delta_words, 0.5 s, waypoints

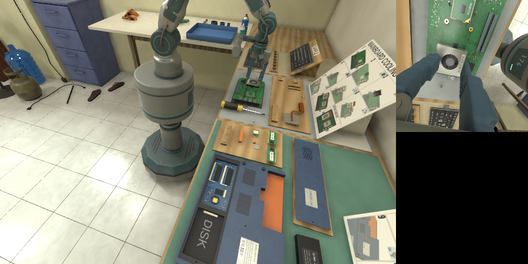R 276 478 872, -8 100 3, -94 -8 34, 46. Base. Camera 1360, 1 72 70, 100 -2 0

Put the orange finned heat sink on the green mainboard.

R right 24 down 1 near 58 tipaway 0 open 23 B500500500
